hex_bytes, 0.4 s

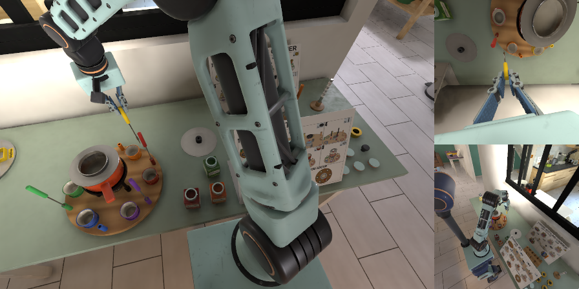R -305 458 452, -11 97 21, -87 1 -50, 12. Base. Camera 750, 0 83 56, 100 0 0

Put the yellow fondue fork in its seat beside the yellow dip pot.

6F3CCB87D7217F94CBFFF800800800
